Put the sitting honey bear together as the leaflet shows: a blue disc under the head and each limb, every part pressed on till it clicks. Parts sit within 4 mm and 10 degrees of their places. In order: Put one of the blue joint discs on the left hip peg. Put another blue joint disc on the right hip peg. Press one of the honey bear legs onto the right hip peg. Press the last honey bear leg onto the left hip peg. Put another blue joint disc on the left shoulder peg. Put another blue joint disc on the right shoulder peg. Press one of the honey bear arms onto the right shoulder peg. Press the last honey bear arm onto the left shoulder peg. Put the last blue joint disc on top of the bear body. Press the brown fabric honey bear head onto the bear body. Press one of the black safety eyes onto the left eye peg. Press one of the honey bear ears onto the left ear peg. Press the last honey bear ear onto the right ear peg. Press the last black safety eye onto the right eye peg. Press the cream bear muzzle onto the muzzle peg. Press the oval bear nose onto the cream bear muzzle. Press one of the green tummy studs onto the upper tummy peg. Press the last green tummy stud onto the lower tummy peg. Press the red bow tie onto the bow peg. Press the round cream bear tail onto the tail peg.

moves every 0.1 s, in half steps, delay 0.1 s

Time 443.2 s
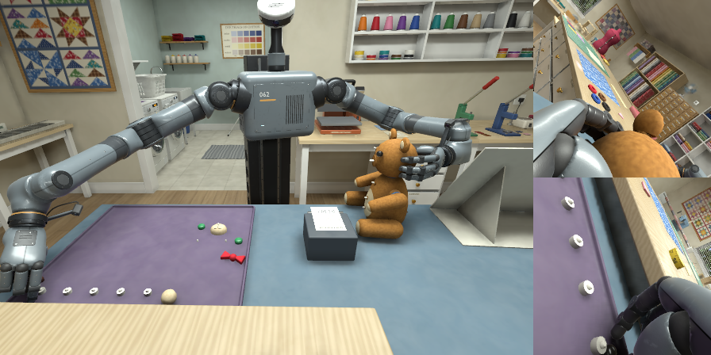C525 R371614351475593472558491419011t517527623i525565625m506544575r487541567e396557465 L592566419401501515515498599096t516520619i528407626m506402626r483408621e632561525

Rt500504500i499495500 Li500529499m499515500r497503501
Rt500503500i499495500 Li500529499m499515500r497505500
Rt500503500i500495500 Li500529499m499515500r497506500
Rt500501500i500498500 Li500529499m499516500r497506500
Rt501503499i500496498m500500499r500500499 Li500529499m499516500r497505500
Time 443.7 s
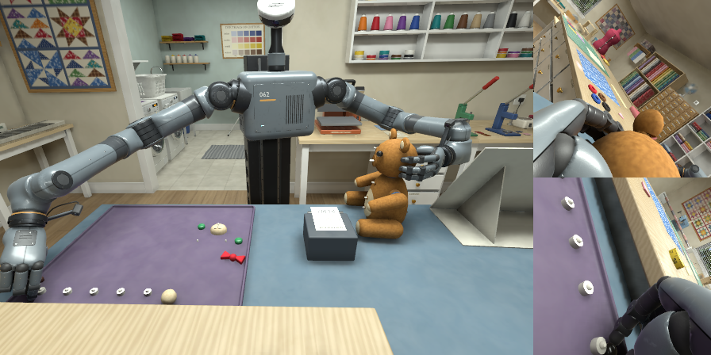C525 R371614351475593472558491419003t517532624i525559625m506544575r487541567e396557465 L592566419401501515515498599096t516520619i528407626m506402626r483408622e632561525

Rt501505498i500494497m500500497r500500497 Li500529499m499515500r497504500
Ri500495498 Li500529499m499515500r497504500
Rt501506499i500495499m500500497r500500497 Li500529499m499515500r497504500
Rm500500497r500500497 Li500529499m499515500r497504500
Rm500500497r500500497 Li500529499m499515500r497504500
